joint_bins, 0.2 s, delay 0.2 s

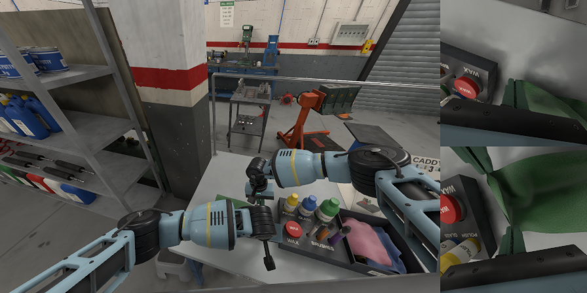R joints 89 27 -116 83 -91 75 -103, 433 -204 850, -18 -19 -97, 30 92 -24, 3. L joints 59 -7 -89 86 42 -76 76, 310 -184 854, 16 -29 -94, 30 93 -23, 2. Torso joints 518. Base. Camera 96 -5 1455, 79 -4 -62, -5 -100 0

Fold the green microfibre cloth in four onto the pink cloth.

128 128 128 128 128 128 128 8 127 128 128 128 127 129 128 7 128 128 128 128
